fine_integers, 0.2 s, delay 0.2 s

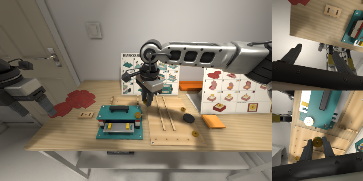R 420 -46 156, 0 0 -100, 88 48 0, 27. L 328 335 191, 0 0 -100, 1 -100 0, 87. Base. Head 0 37. Camera 127 0 437, 80 0 -61, 0 -100 0
42047,-4645,15559,-15990,-27042,0,2688,32849,33528,19118,-31402,-99,-70,8687,0,0,0,-11,6505

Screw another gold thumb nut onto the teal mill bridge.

43543,-1233,16772,-12542,-28869,-29,0,32845,33530,19116,-31409,-98,-70,8687,-2,-3,-3,-37,6507
